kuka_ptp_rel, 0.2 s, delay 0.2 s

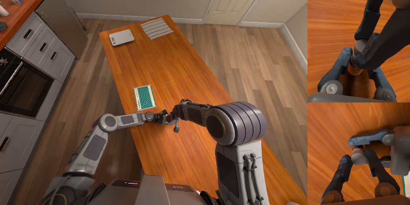R joints 123 -11 13 105 4 -18 5, 369 -120 70, 0 0 -100, -17 98 0, 23. L joints 67 4 45 65 -32 -18 81, 369 -122 30, 4 -96 -29, -100 -4 0, 22. Torso joints 610. Base. Camera 216 4 727, 36 2 -93, 6 -100 0

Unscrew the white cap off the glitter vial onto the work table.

R: PTP_REL {A1 0.03, A2 -0.08, A3 -0.08, A4 0.00, A5 -0.14, A6 -0.07, A7 -21.05}
R: GRIP(0.0)
L: PTP_REL {A1 0.09, A2 0.04, A3 -0.01, A4 0.16, A5 0.01, A6 0.08, A7 0.00}
L: GRIP(12.4)
